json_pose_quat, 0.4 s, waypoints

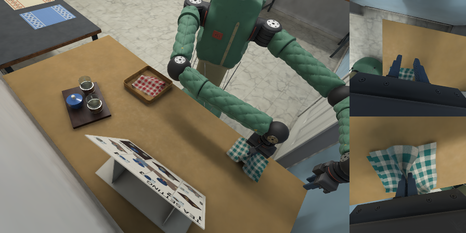R 811 307 860, 0 0 -100, -42 -91 0, 3. L 906 513 948, 0 0 -100, 89 -45 0, 30. Base. Camera 1288 -20 1618, -57 -9 -81, -32 94 12
{"right": {"position": [0.811, 0.307, 0.860], "rotation": [0.002, 0.976, -0.217, -0.001], "gripper": 0.003}, "left": {"position": [0.906, 0.513, 0.948], "rotation": [0.002, 0.851, 0.525, 0.001], "gripper": 0.030}, "base": [0.000, 0.000, 0.000]}

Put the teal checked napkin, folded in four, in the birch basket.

{"right": {"position": [0.808, 0.303, 0.933], "rotation": [0.001, 0.976, -0.217, 0.000], "gripper": 0.000}, "base": [0.000, 0.000, 0.001]}
